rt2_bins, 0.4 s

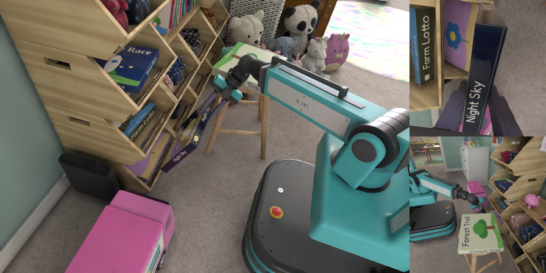R 583 -209 388, 45 40 -80, -86 -6 -51, 34. Camera 349 596 1157, 18 -66 -73, -94 -34 7

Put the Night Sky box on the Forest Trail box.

0 128 128 158 128 128 128 195
